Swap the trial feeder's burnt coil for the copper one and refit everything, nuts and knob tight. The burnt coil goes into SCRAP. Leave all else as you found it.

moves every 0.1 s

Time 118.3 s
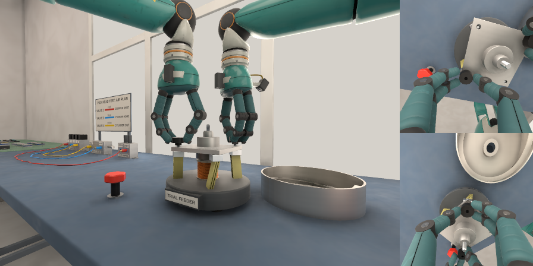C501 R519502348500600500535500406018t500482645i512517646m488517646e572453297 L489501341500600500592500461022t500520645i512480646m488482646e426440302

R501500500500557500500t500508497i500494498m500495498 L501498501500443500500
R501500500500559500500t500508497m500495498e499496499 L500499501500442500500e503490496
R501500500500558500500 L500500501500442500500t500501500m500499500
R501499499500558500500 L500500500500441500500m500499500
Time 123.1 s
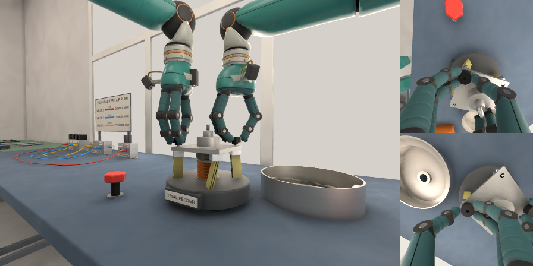C501 R520502348500600500404500472023t500480645i512520646m488520647e572450296 L488501342500600500531500595016t500516645i512483646m488483646e429433299

R499500500500442500500i500501500 L501500499500559500500
R499500500500442500500 L500500499501558500500
R499500501500441500500i500501500e499503501 L500500499501558500500e497507503
R499500501500441500500 L500500499500558500500
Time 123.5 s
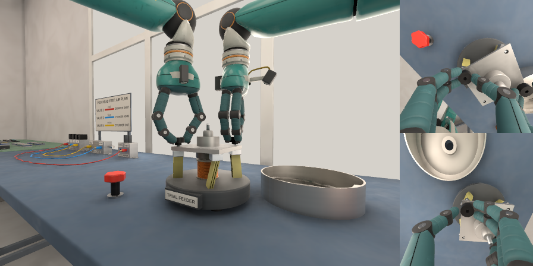C501 R519502349500600500469500405026t500478645i512521647m488521647e572452296 L489501342500600500596500528016t500516645i512484646m488484646e427437301

R499500500501441500500t500503500i500496500m500496500 L500500499500559500500t500494498i500505499m500504499
R499502500501442500500t500504500i500495500m500495500e502502500 L499500499500558500500t500498499i500502499m500502499
R499502500500446499500 L499500500500554500500t500501500i500499500m500499500
R500501500500467499500t500504501i500496500m500496500 L499500500500533500500t500502500i500498500m500498500
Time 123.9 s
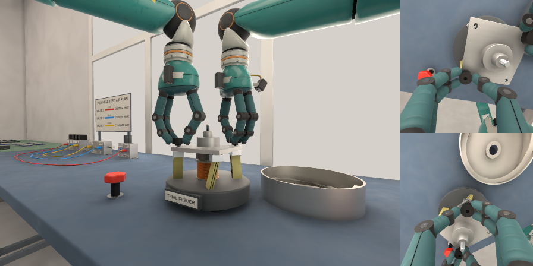C501 R519502348501600500546500411019t500481645i512518647m488517647e572453297 L489501341500600500587500451018t500518646i512483646m488483646e426441303

R500501500500495500500t500501500i500498500m500499500 L500500500500506500500t500503500i500496500m500496500
R501501500500525500500t500504498i500496498m500497498 L500499500500476500500e502493498
R501501501500546500500t500508496i500493497m500494497 L501498501500454500500m500498500
R501500500500556500500i500494498 L501498501500443500500t500502500
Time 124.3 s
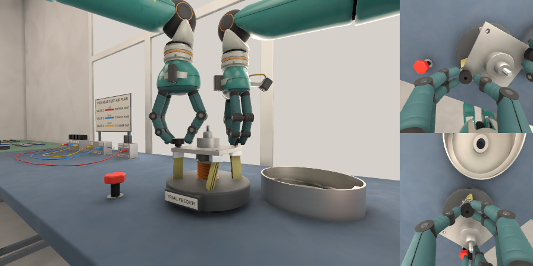C501 R519503348501600500516500401017t500482645i512516646m488516646e571453297 L489501341500600500598500481024t500521646i512480646m488480646e426440302

R501500500500558500500m500493498e501495498 L500500501500441500500
R501500500500559500500 L499500501500442500500m500499500e503490496
R501500500500559500500 L500500501500442500500
R501499500500559501500 L500500501500442500500i500499500
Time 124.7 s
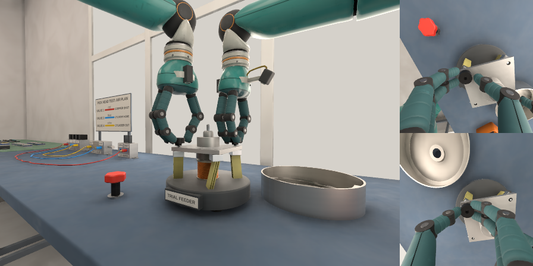C501 R519503348501600499428500431016t500483644i512516646m488516646e571452296 L489500342500600500571500570026t500522646i512479646m488479646e427436301

R501500500500559500500e502495498 L500500501500441500500e504489495
R501500499500558500500 L499500500500442500500
R500499499500558500500t500505499i500496499m500495499 L499500500500442500500t500495500i500504500m500503500
R500500499500559500500t500502500i500499500m500498500e501494498 L499501500500441500500m500504500
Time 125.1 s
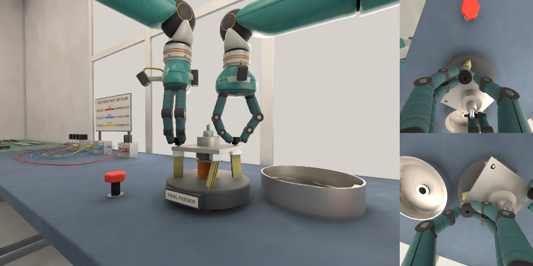C501 R519502348500600499400500510017t500483645i512516646m488516646e572450296 L488501342500600500494500600023t500520646i512480646m488480646e429431299

R500500499500554500500t500499500i500501500m500501500 L500502500500446500500t500494500i500505500
R500499499500533500500t500498500i500502500m500502500 L500501499500467499500i500505500m500499500
R500500500500506500500t500497499i500503499m500503499 L500501500500494499500t500497498i500502499m500501499
R500499501500476500500i500502500 L500501500500524500500t500492496i500505498m500505498e499502501
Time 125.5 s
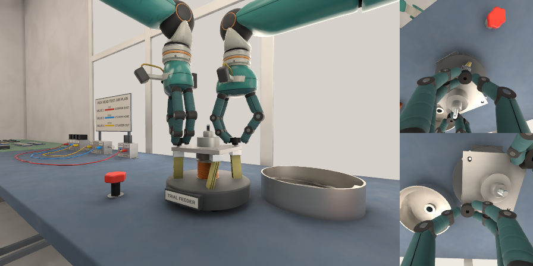C501 R520502348500600499409500541022t500480645i512518646m488519646e572449295 L488501342501600500462500592018t500517646i512483647m488481646e430429298

R501499501500454500500t500499500i500502500 L501501500500547501500t500487494i500508496m500509497
R500499501500444500500i500502500e500503500 L502500500500557500500t500490496i500507497m500507498
R500499501500441500500t500499500i500502500m500501500 L501500500500558500500t500491497i500505498m500505499
R499499501500441500500t500499500 L501500499500558500500t500491497i500506499m500506499
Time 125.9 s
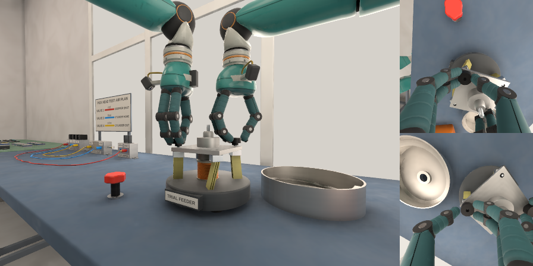C501 R520502348500600499408500462024t500479645i512520646m488520646e572450296 L488502342500600500541500591016t500516645i512484646m488483646e428433299

R500501500500442500500e500504501 L501500499500558500500t500492498i500505499m500505499
R500500501501442500500t500499501m500501501 L501500499500559500500t500492497
R499499501501441500500 L500500499501559500500t500490496i500506498m500506498e498507503
R499500500500441499500 L500500499501559500500t500492497i500505498m500505498
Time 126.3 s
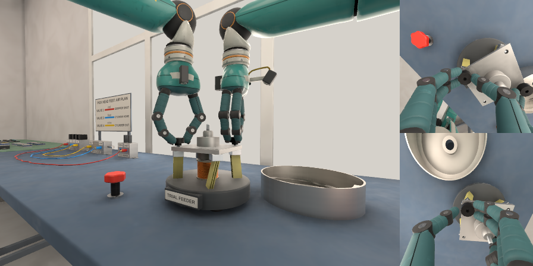C501 R519502349500600500469500405026t500478645i512521646m488521647e572452296 L489501342500600500596500528016t500516645i512484646m488483646e427437301

R499501500500442499500t500503500i500497500m500496500e498502501 L499500499500558500500t500494498i500504499m500504499
R499501500500442500500t500505500i500496500m500495500 L499500499500558500500t500498500i500501500m500501500
R499502499500446500500m500495500 L499500499500554500500t500501500i500499500m500499500
R499503499500465500500t500504500i500496500m500496500 L499501499500534500500t500502500i500498500m500498500
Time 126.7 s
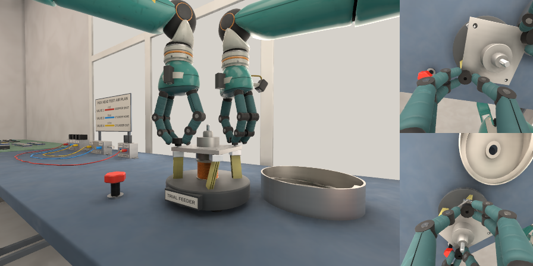C501 R519502348500600500546500411019t500482646i512517646m488517647e572454297 L489501341500600500587500451018t500518646i512483646m488482646e426441303

Rt500502499i500499500m500498499 L499501500500513500500t500503500i500496500m500496500
R500500500500498500500t500507497i500496498m500495498
Rt500510496i500493497m500492497 Lt500501499i500498500m500498500
R500500500500504500500t500508497i500495498m500494498 L500500500500496500500m500501500
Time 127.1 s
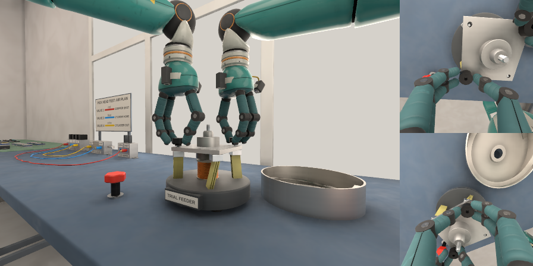C501 R519503348500600500551500414017t500483645i512516646m488516646e572454297 L489501341500600500584500446024t500520646i512480646m488479646e425442303

R500500500500524500500t500508497i500495499m500493498e500496499 L501498500500476500500m500501500
R501500500500546500500 L501497501500454500500e504490497
R501500500500557500500 L501498501500443500500t500501500
R501500500500559500500 L500499501500441500500t500502500
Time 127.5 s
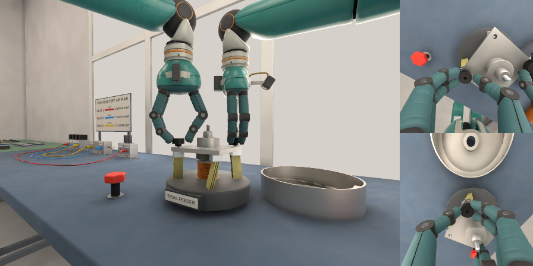C501 R519503348501600500497500400016t500483645i512516646m488516646e572453296 L489501342500600500600500499023t500520645i512480646m488480646e426439302

R501500500500560500500e500496499 L499501501500441500500i500499500m500499500e503490496
R501500500500560500500 L500500501500440500500
R501500500500559500500 L500499500500441500500
R501500500500559500500e501495498 L500500501500441500500
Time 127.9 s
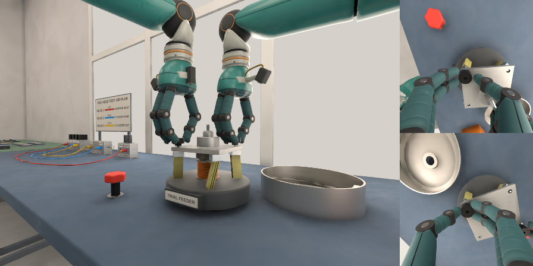C501 R519503348501600499415500447016t500483645i512516646m488516646e572452296 L489501342500600500556500583026t500522645i512479646m488479646e428435300

R501500499500560500500 L499500501500441500500
R501500499500559500500t500506498i500496499m500495499 L499500500500441500500t500497500i500504500m500503500e504489495
R500500499500559500500t500502499i500499499m500498499 L499501500500441500500m500504500
R500500499500555500500t500499500i500501500m500501500e501493498 L500502500500445499500t500496500i500505500e505489495
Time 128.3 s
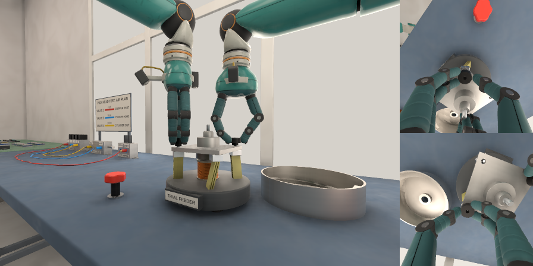C501 R519503348500600499405501530017t500483645i512516646m488517647e572450296 L488501342500600500473500596021t500520645i512482646m488481646e429431298

R500500500500533500500t500498500i500502500m500502500 L499502500499467499500t500497500i500504500m500499500
R500499500500506500500t500497500i500503500m500503500 L500501500500494500500t500497500i500499500
R500499501500476500500 L501501501500524500500t500499500i500501500m500501500
R501499501500453500500t500498500i500502500 L501500500500547500500t500495498i500505498m500506499
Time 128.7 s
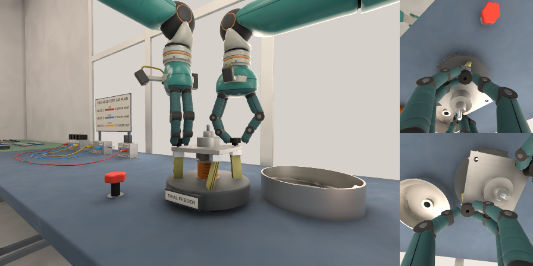C501 R520502348500600499403500525023t500480645i512519646m488519647e572449296 L488501342500600500478500598019t500518645i512482647m488481646e430430298

R500499501500443500500m500501500e500505501 L501500500500557500500t500490496i500510496m500510497
R499499501500442500500i500501500m500501500 L501500500501558500500t500489496i500511496m500510497
R499500501500442500500e498502501 L501500500501558500500t500493498i500507498m500506498
R500501500500441500500i500501500m500501500 L501500500500559500500e498509504
